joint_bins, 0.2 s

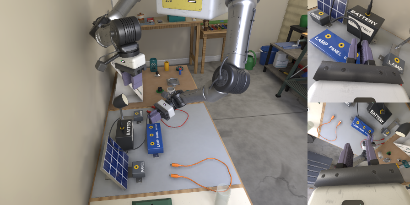R joints 59 0 -66 84 55 -107 71, 492 87 364, 0 0 -100, 0 -100 0, 32. L joints 33 18 -117 84 -53 -80 -58, 353 27 85, 94 -25 -24, -26 -97 -1, 12. Torso joints 768. Base. Camera 889 556 697, -60 -57 -57, -66 75 -6

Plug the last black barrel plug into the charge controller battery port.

128 128 128 128 128 128 128 88 126 126 128 120 127 131 132 1 128 128 128 128
